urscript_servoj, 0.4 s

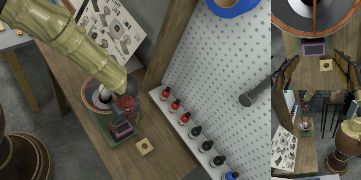R joints 14 34 28 78 -1 34 58, 688 -160 1034, 10 -4 -99, 94 33 8, 89. Torso joints 418. Base. Camera 514 -492 1896, 25 47 -85, 96 -22 15
servoj([0.2366, 0.5896, 0.4879, 1.3644, -0.0179, 0.5854, 1.0087])
rq_move(84)
set_torso([0.418])
set_base([0.000, 0.000, 0.0000])

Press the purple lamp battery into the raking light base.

servoj([0.2932, 0.3654, 0.5840, 1.5378, -0.0546, 0.1567, 0.9858])
set_base([0.000, 0.000, 0.0001])
